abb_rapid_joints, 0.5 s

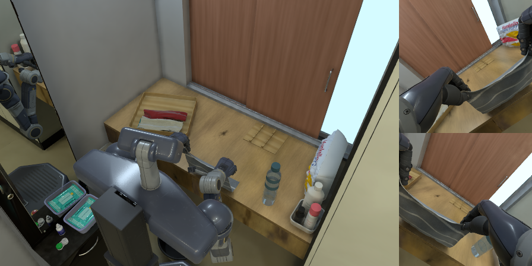R joints -12 18 -28 135 -19 -96 26, 410 -34 1007, 38 15 -91, 91 10 39, 0, tips 13 44 125, 19 53 126, 4 53 126, -12 47 122, -28 49 109. L joints 14 12 -10 143 16 -96 2, 409 164 1013, 37 -15 -92, -92 11 -39, 0, tips 14 -38 125, 19 -50 125, 3 -49 126, -13 -47 121, -27 -49 109. Torso joints 553. Base. Camera -413 -544 2235, 55 43 -72, 60 -80 -1
T_ROB_R: MoveAbsJ [-12.3,17.6,-28.1,135.2,-19.0,-95.6,26.2], vmax, fine, tool0;
T_ROB_R: g_MoveTo 0.0;
T_ROB_R: Set_thumb [13.0,43.8,125.2];
T_ROB_R: Set_index [19.3,52.7,126.2];
T_ROB_R: Set_middle [3.6,52.7,126.3];
T_ROB_R: Set_ring [-12.4,47.1,121.7];
T_ROB_R: Set_little [-27.7,48.9,109.0];
T_ROB_L: MoveAbsJ [14.5,12.5,-10.4,143.4,15.7,-95.8,1.6], vmax, fine, tool0;
T_ROB_L: g_MoveTo 0.0;
T_ROB_L: Set_thumb [13.8,-38.4,125.5];
T_ROB_L: Set_index [19.1,-49.7,125.3];
T_ROB_L: Set_middle [2.8,-49.3,126.4];
T_ROB_L: Set_ring [-12.6,-46.8,121.4];
T_ROB_L: Set_little [-27.3,-48.9,109.5];
Set_torso [553.2];
Set_base [0.0,0.0,0.0];

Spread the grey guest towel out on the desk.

T_ROB_R: MoveAbsJ [-12.9,21.3,-27.4,135.4,-17.9,-99.4,26.0], vmax, fine, tool0;
T_ROB_R: Set_thumb [18.3,74.8,112.3];
T_ROB_R: Set_index [19.6,34.5,119.2];
T_ROB_R: Set_middle [4.6,43.5,121.4];
T_ROB_R: Set_ring [-12.4,47.0,121.7];
T_ROB_R: Set_little [-27.8,49.1,109.0];
T_ROB_L: MoveAbsJ [14.3,14.6,-10.4,143.4,15.9,-97.7,2.5], vmax, fine, tool0;
T_ROB_L: g_MoveTo 0.5;
T_ROB_L: Set_thumb [18.2,-68.9,112.2];
T_ROB_L: Set_index [19.5,-33.5,118.7];
T_ROB_L: Set_middle [4.6,-40.1,121.5];
T_ROB_L: Set_little [-27.3,-48.8,109.5];
